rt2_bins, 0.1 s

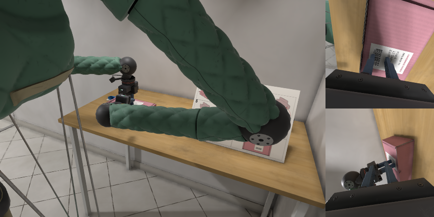R 497 -64 155, 96 17 -23, -24 6 -97, 28. L 604 20 85, 1 0 -100, 100 -1 1, 29. Base. Camera -229 -554 562, 82 38 -44, 43 -90 3

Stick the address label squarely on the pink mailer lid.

0 128 128 128 128 128 128 189 128 130 135 128 128 128 187 128 128 128
